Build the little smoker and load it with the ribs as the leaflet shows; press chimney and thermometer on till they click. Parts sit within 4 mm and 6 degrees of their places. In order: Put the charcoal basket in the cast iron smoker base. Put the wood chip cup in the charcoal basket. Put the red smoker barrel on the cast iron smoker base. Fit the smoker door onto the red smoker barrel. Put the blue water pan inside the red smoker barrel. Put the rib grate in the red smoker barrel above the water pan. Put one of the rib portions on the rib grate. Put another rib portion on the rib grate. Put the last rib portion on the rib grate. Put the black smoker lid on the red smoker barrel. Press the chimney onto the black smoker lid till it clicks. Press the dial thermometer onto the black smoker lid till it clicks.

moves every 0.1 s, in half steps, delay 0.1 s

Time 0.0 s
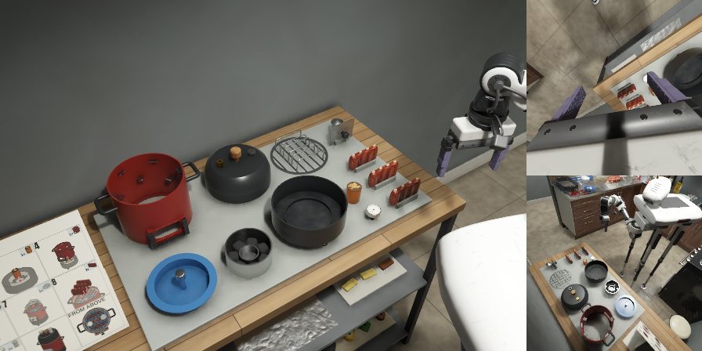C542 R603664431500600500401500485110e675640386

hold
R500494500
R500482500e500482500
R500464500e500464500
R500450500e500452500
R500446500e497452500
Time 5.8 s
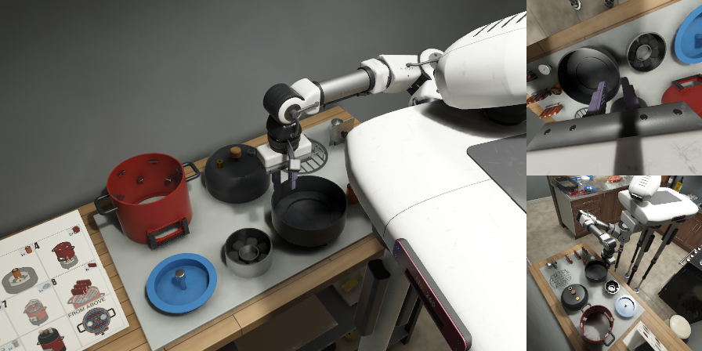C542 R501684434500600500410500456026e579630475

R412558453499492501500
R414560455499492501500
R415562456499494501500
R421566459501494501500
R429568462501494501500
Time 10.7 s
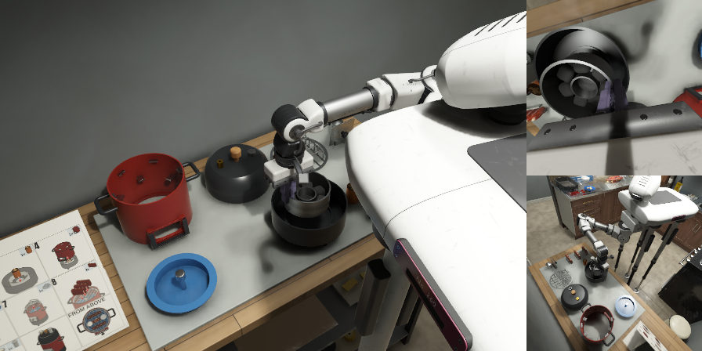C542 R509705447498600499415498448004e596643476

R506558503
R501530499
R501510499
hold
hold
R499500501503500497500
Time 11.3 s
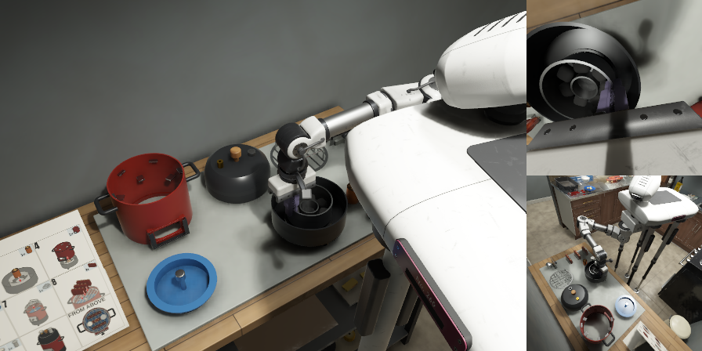C542 R510713448499600499415498448004e596647477

R499504501
R500506500
R500508500
R500510500
R500510500
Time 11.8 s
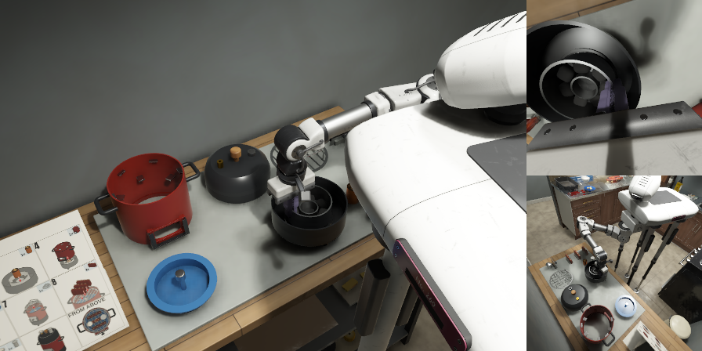C542 R509714448500600500415500448004e595648477

R500506500501500499500
hold
hold
R500502500500500500518
hold
hold
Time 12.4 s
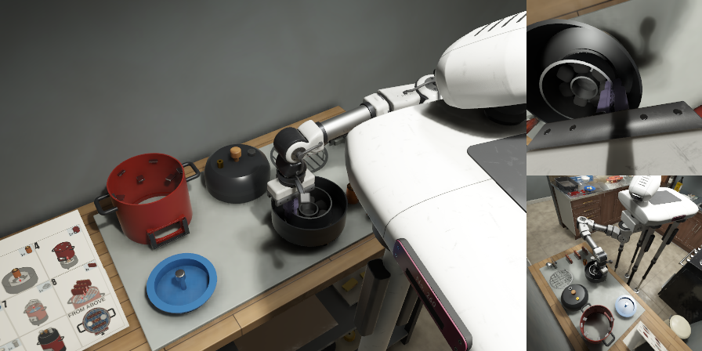C542 R509715448500600500415500448004e595648478

hold
R500502500
hold
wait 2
R500480500
R501462501
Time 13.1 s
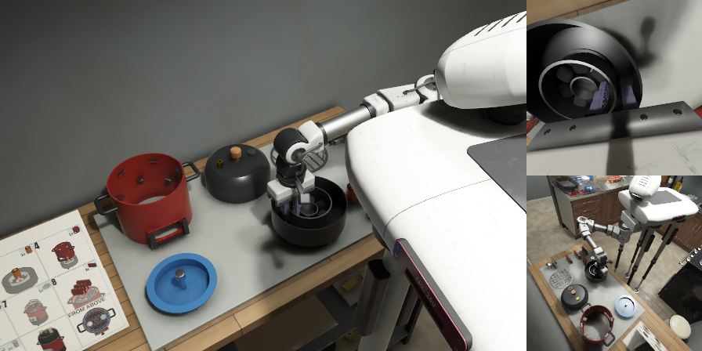C542 R509716448500600500415500448022e595647477

R506452503
R515454508500496500504
R536458518500490500500
R560462532500486500517
R579468543500482500500
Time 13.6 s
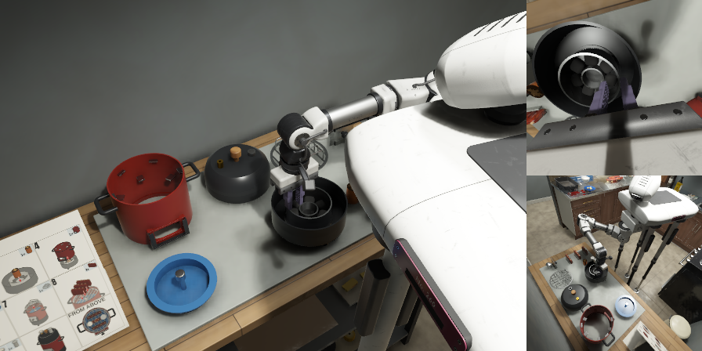C542 R514704450500600501417500444033e605643474

R588474549500478500515
R592484551500474500500
R593490552499472499509
R593498555499472499500
R592504557500472500500
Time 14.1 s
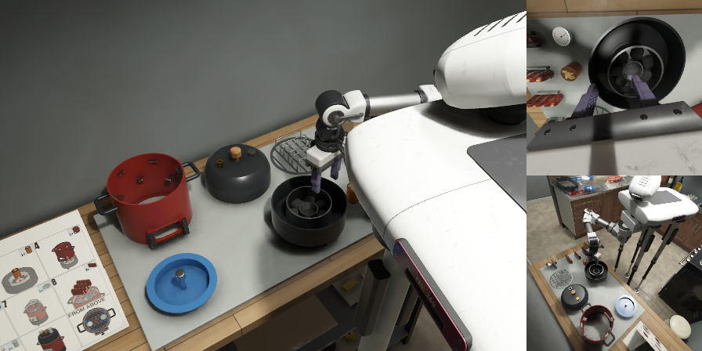C542 R537699463499600500430499428062e630649460

R587518558501472499500
R580530556501474499500
R561546547500478497500
R538556538500484500500
R512556524500488500500
